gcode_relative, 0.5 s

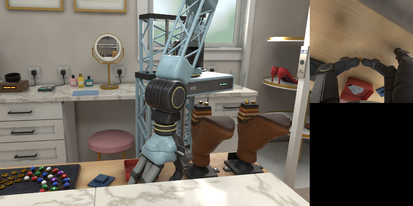R 491 -456 27, 0 0 -100, -4 -100 0, 4, tips 0 -17 159, 30 99 174, 0 11 160, -30 100 175. Camera 987 -836 436, -80 56 -24, 57 82 1

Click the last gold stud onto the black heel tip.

G91 G1 X-32.3 Y-8.7 Z81.4 A0.7 B0.2 C-23.2 S0.0
M100 (index) 0.0 -2.3 1.2
M100 (ring) 0.0 -1.6 0.7
